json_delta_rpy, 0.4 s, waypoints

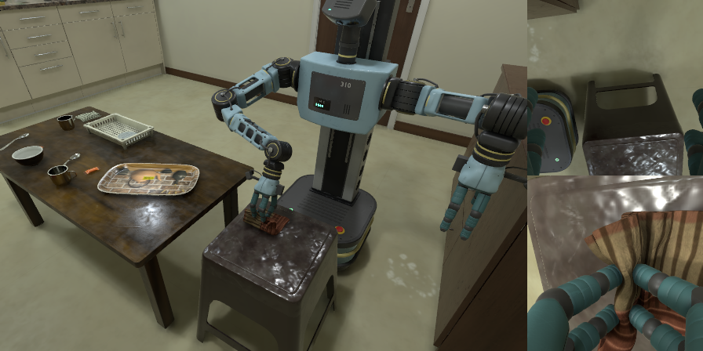R 518 -52 33, 46 -1 -89, -89 1 -46, 2, tips 18 1 130, 19 19 130, -19 17 130, -19 -2 130. L 489 446 277, 0 0 -100, 100 -9 0, 112, tips 19 66 131, 19 -66 131, -19 -66 131, -19 66 131. Camera 1128 350 705, -69 -44 -57, -54 84 1

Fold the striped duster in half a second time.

{"right": {"position": {"x": -61.7, "y": 1.5, "z": -15.4}, "rotation": {"roll": 0.1, "pitch": -12.9, "yaw": 0.0}, "grip": 0.00, "thumb": {"thumb_x": 0.1, "thumb_y": 23.5, "thumb_z": -17.1}, "index": {"index_x": 0.0, "index_y": -36.7, "index_z": -21.2}, "middle": {"middle_x": 0.0, "middle_y": -36.8, "middle_z": -22.6}, "ring": {"ring_x": 0.0, "ring_y": 34.0, "ring_z": -27.6}}, "left": {"position": {"x": 0.2, "y": 0.0, "z": -0.2}, "rotation": {"roll": 0.1, "pitch": 0.0, "yaw": 0.0}}}
